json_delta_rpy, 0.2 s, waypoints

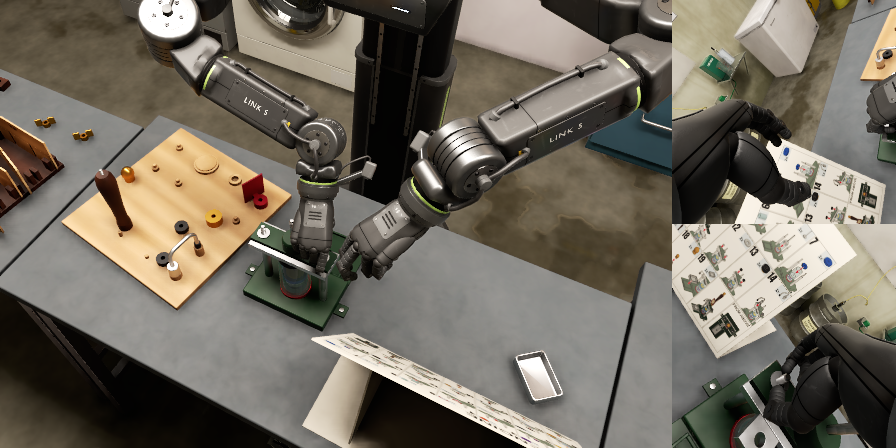R 490 94 156, 0 0 -100, 94 34 0, 8, tips 15 24 91, 15 52 92, 5 37 54, -8 35 49, -18 34 44. L 558 205 321, 0 0 -100, -76 64 0, 50, tips 12 -8 104, 20 -70 106, 5 -71 105, -8 -34 56, -18 -33 50. Base. Camera 964 340 985, -53 -25 -81, -45 89 2

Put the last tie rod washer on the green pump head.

{"right": {"position": {"x": 0.3, "y": 0.4, "z": -2.5}, "rotation": {"roll": 0.1, "pitch": 0.0, "yaw": 0.0}, "grip": 0.09, "thumb": {"thumb_x": 0.0, "thumb_y": 0.0, "thumb_z": -0.5}, "index": {"index_x": -0.1, "index_y": 0.0, "index_z": -0.5}, "middle": {"middle_x": 0.0, "middle_y": 0.0, "middle_z": -0.1}, "ring": {"ring_x": -0.1, "ring_y": -0.7, "ring_z": 0.7}, "little": {"little_x": 0.3, "little_y": 0.0, "little_z": 0.0}}, "left": {"position": {"x": 0.0, "y": -0.3, "z": 0.1}, "thumb": {"thumb_x": 0.2, "thumb_y": 0.0, "thumb_z": 0.0}, "index": {"index_x": 0.0, "index_y": 0.6, "index_z": 0.0}, "middle": {"middle_x": 0.0, "middle_y": -0.2, "middle_z": 0.0}, "ring": {"ring_x": 0.0, "ring_y": 0.0, "ring_z": 0.1}, "little": {"little_x": 0.2, "little_y": 0.4, "little_z": -0.3}}}
